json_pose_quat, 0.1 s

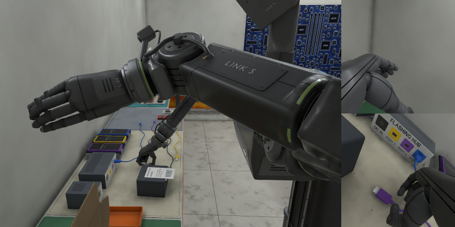R 449 -434 12, 0 9 -100, 100 4 0, 9, tips 14 24 90, 15 55 92, 5 36 62, -8 34 56, -18 33 50. L 464 274 541, 70 -44 -57, -63 -75 -19, 81, tips 13 10 103, 18 -89 104, 3 -89 105, -11 -90 102, -24 -88 86. Base. Camera 280 681 681, 5 -94 -34, -100 -5 -1
{"right": {"position": [0.449, -0.434, 0.012], "rotation": [0.031, -0.690, -0.722, -0.029], "gripper": 0.009, "thumb": [0.014, 0.024, 0.090], "index": [0.015, 0.055, 0.092], "middle": [0.005, 0.036, 0.062], "ring": [-0.008, 0.034, 0.056], "little": [-0.018, 0.033, 0.050]}, "left": {"position": [0.464, 0.274, 0.541], "rotation": [0.076, 0.815, -0.346, 0.459], "gripper": 0.081, "thumb": [0.013, 0.010, 0.103], "index": [0.018, -0.089, 0.104], "middle": [0.003, -0.089, 0.105], "ring": [-0.011, -0.090, 0.102], "little": [-0.024, -0.088, 0.086]}, "base": [0.000, 0.000, 0.000]}

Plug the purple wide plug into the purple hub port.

{"right": {"position": [0.449, -0.432, -0.003], "rotation": [0.026, -0.691, -0.722, -0.027], "thumb": [0.015, 0.025, 0.090], "middle": [0.005, 0.036, 0.061], "ring": [-0.008, 0.033, 0.055], "little": [-0.017, 0.033, 0.050]}, "left": {"rotation": [0.077, 0.814, -0.346, 0.460]}}
